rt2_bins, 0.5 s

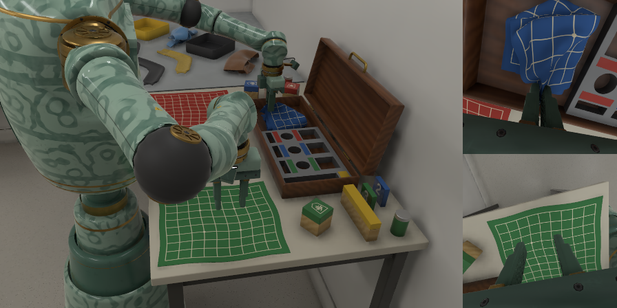R 279 -298 954, 0 0 -100, -100 9 0, 41. L 550 223 879, 1 0 -100, 2 -100 0, 4. Base. Camera 103 -958 1537, 21 80 -56, 97 -25 1

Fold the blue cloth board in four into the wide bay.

0 128 128 128 128 128 128 161 128 128 133 128 128 128 241 128 128 128
